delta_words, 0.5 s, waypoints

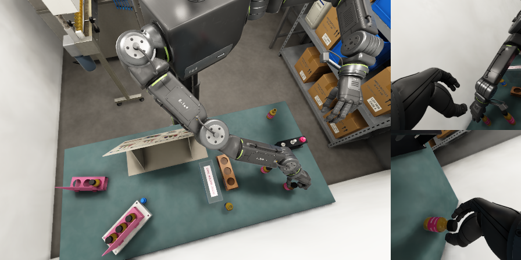R 409 774 65, 1 87 -50, 100 0 3, 33, tips 12 17 104, 20 62 105, 6 62 105, -8 34 55, -18 32 50. L 400 486 249, -17 89 -42, 21 44 87, 37, tips 13 -15 104, 20 -64 105, 5 -65 105, -8 -33 55, -18 -33 50. Base. Camera 853, -1 93 38, 100 1 0

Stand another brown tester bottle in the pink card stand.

R down 1 tipaway 0 close 10t501505500i500495500m500495500r500500500l500500499 L right 0 tipright 1 open 1t500500500m500500500r500500500l500500500 B500500500
